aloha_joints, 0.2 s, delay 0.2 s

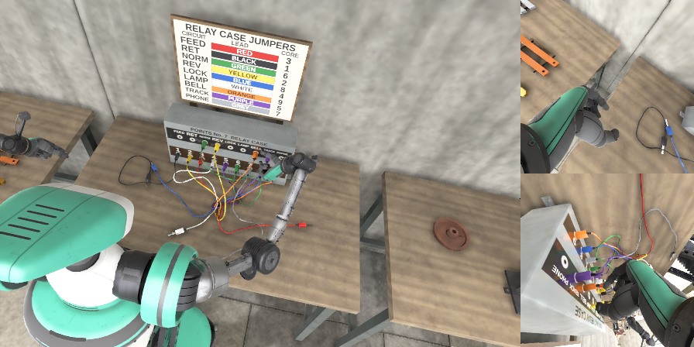R joints 49 40 -2 70 78 -104 147, 593 -340 1068, 62 76 -22, -41 8 -91, 19, tips 15 18 125, 18 60 122, 7 44 74, -10 40 66, -22 39 59. L joints -1 56 24 112 68 -82 78, 467 393 1020, 24 -70 -67, -58 -66 48, 27, tips 15 -17 125, 16 -76 125, 6 -43 74, -10 -40 66, -21 -39 60. Torso joints 297. Base. Camera -201 -377 2055, 60 2 -80, 18 -98 11
[-0.025, 0.984, 0.418, 1.947, 1.189, -1.428, 1.359, 0.28, 0.015, -0.017, 0.125, 0.016, -0.076, 0.125, 0.006, -0.043, 0.074, -0.010, -0.040, 0.066, -0.021, -0.039, 0.060, 0.861, 0.691, -0.038, 1.225, 1.359, -1.817, 2.561, 0.20, 0.015, 0.018, 0.125, 0.018, 0.060, 0.122, 0.007, 0.044, 0.074, -0.010, 0.040, 0.066, -0.022, 0.039, 0.059, 0.297, 0.000, 0.000, 0.000]

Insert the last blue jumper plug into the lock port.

[-0.020, 0.986, 0.409, 1.939, 1.188, -1.423, 1.357, 0.28, 0.016, -0.017, 0.125, 0.015, -0.076, 0.125, 0.006, -0.043, 0.074, -0.010, -0.040, 0.065, -0.021, -0.039, 0.059, 0.881, 0.852, -0.230, 1.456, 1.526, -1.797, 2.648, 0.28, 0.015, 0.017, 0.125, 0.015, 0.076, 0.125, 0.007, 0.044, 0.073, -0.010, 0.040, 0.065, -0.021, 0.040, 0.060, 0.298, -0.001, 0.000, -0.001]
